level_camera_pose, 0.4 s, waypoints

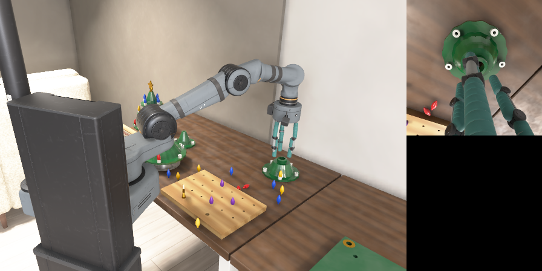R 314 567 1118, -1 100 0, 89 1 45, 51. Base. Camera 664, 1 41 91, 100 -1 0
R578642529499600500589501545051 B500500500

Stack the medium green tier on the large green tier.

R580643530500600500589500545051
